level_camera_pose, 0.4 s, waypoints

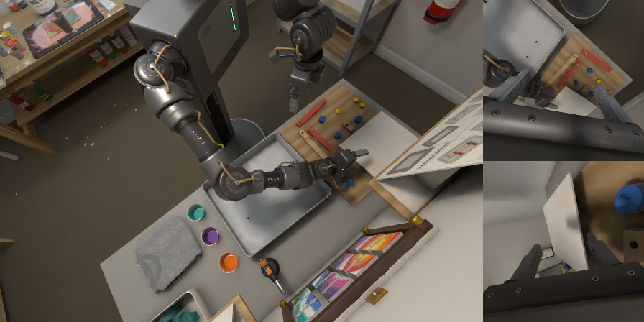R 338 830 317, 85 42 32, -35 90 -27, 76. L 107 560 436, 0 100 0, 48 0 88, 110. Base. Camera 915, -13 92 37, 99 14 0
R584708329585542532465590473076 L527640359500600500548500588110 B500500500

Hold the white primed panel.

R586709330585542532465590473076
